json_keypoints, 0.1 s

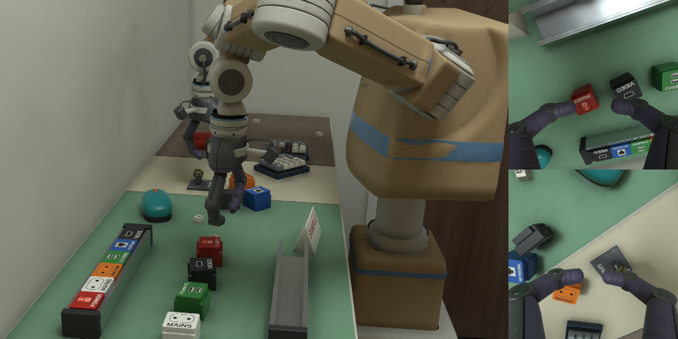R 428 -80 928, 0 -1 -100, 79 -61 0, 20, tips 0 -19 130, 0 18 130. L 337 279 947, 0 0 -100, 27 96 0, 39, tips 0 29 130, 0 -27 131. Base. Camera 233 1223 1355, 6 -95 -32, -100 -8 4
{"right": {"points": [428.1, -78.8, 1048.0, 411.9, -67.4, 927.9, 443.8, -92.1, 928.1], "thumb": [0.0, -19.0, 129.9], "index": [0.0, 18.0, 130.4]}, "left": {"points": [337.1, 279.1, 1067.4, 345.2, 307.3, 947.4, 329.4, 250.0, 947.5], "thumb": [0.0, 28.5, 130.1], "index": [0.0, -27.4, 130.7]}, "base": [0.0, 0.0, 0.000]}

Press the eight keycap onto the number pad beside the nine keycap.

{"right": {"points": [428.3, -79.0, 1047.8, 412.1, -67.3, 927.8, 444.2, -92.1, 927.9], "thumb": [0.0, -19.0, 129.8], "index": [0.0, 18.1, 130.3]}, "left": {"points": [337.5, 278.9, 1067.2, 345.4, 307.1, 947.2, 329.8, 250.2, 947.3], "index": [0.0, -27.4, 130.5]}, "base": [-5.5, 35.4, 0.090]}
